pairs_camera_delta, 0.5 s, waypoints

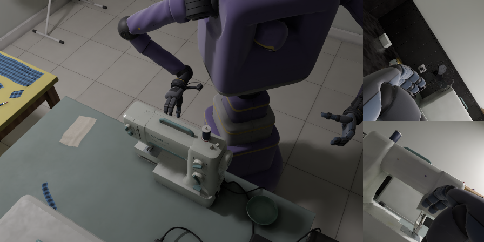R -33 -24 1333, -13 99 7, -38 2 -93, 83, tips 17 -11 104, 26 92 107, 7 92 107. L 485 22 1096, -98 1 -18, -11 -82 56, 83, tips 17 11 104, 26 -92 107, 7 -92 107. Camera 1897, -4 -63 -78

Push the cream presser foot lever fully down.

R: position x=-15 y=-2 z=+2 rotation rx=+1.9 ry=+0.7 rz=-1.6 thumb thumb_x=+0 thumb_y=+0 thumb_z=+0 index index_x=+0 index_y=+0 index_z=+0 middle middle_x=+0 middle_y=+0 middle_z=+0 | L: position x=+0 y=+0 z=+0
